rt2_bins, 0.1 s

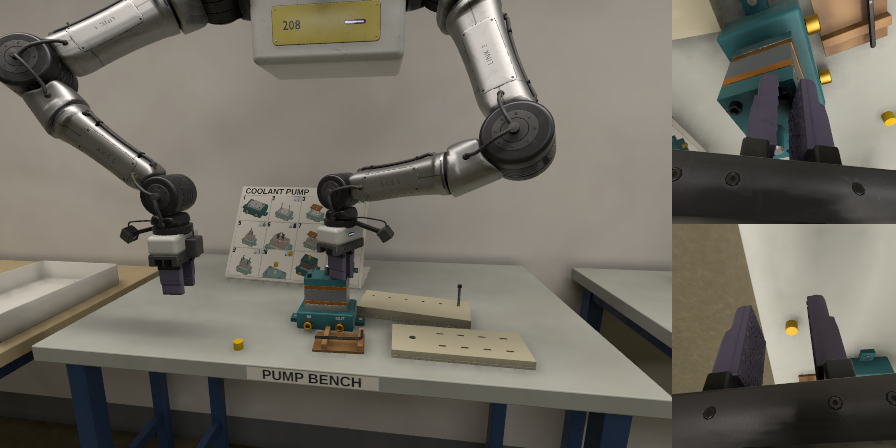R 219 -272 990, 0 0 -100, -100 -8 0, 34. L 108 30 986, 0 0 -100, 86 -52 0, 12. Base. Camera 817 111 1240, -97 -13 -21, -13 99 -1

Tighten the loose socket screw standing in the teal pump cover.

0 128 128 128 128 128 128 163 128 128 128 128 128 128 254 128 128 128
